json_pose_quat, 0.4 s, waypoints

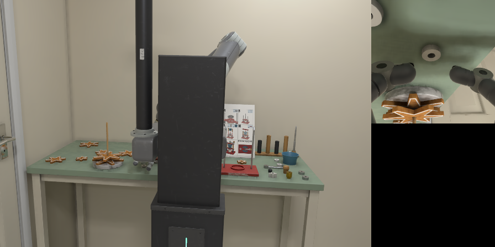R 342 260 29, -16 39 -91, -98 -18 9, 39, tips 0 -33 158, 30 124 157, 0 30 160, -30 122 160. Base. Camera -1032 -82 491, 98 10 -19, 11 -99 2
{"arm": {"position": [0.342, 0.260, 0.029], "rotation": [0.100, -0.744, 0.633, 0.191], "gripper": 0.039, "thumb": [0.000, -0.033, 0.158], "index": [0.030, 0.124, 0.157], "middle": [0.000, 0.030, 0.160], "ring": [-0.030, 0.122, 0.160]}, "base": [0.000, 0.000, 0.000]}

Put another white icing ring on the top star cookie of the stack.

{"arm": {"position": [0.342, 0.258, 0.021], "rotation": [0.099, -0.743, 0.634, 0.188], "gripper": 0.040, "ring": [-0.030, 0.126, 0.155]}}
